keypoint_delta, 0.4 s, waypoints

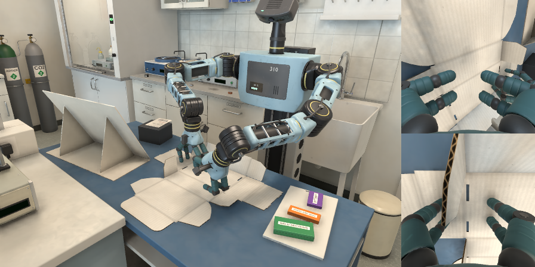R -30 510 970, 0 100 -1, 76 0 -65, 63, tips 18 -41 130, 19 38 130, -19 41 131, -19 -41 131. L 14 475 771, -35 82 46, -50 -58 64, 33, tips 18 25 109, 19 -24 109, -19 -25 109, -19 25 110. Base. Camera 1407, 0 38 93, 100 -1 0

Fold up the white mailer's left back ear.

R498514500497499506507499498t500498500i500504501m500502500r500498501 L542504462518525483526515469t501500500i500499500m500500501r500500500 B500500500
